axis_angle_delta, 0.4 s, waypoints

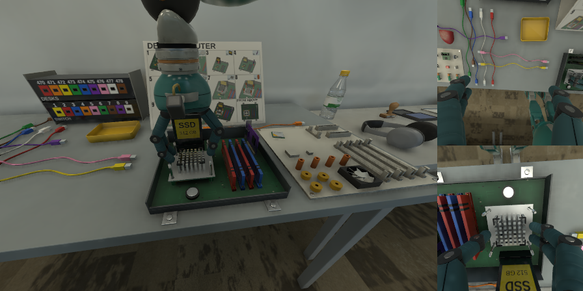R 446 9 62, 1 0 -100, 1 100 0, 64, tips 0 -41 145, 12 40 147, -12 40 147. L 511 371 313, 0 1 -100, 0 -100 -1, 126, tips 0 75 145, 12 -74 147, -12 -74 147. Base. Head -8 33. Camera 196 -13 235, 83 -12 -54, -14 -99 0

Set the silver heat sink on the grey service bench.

right position: 0.0 0.0 -1.4; rotation: -0.87 0.00 0.49 0.1; gripper: 5.2; thumb: 0.0 0.6 0.0; index: 0.0 -0.5 0.0; middle: 0.0 -0.5 0.0
left position: 0.0 0.0 0.0
base: 0.0 0.0 0.0
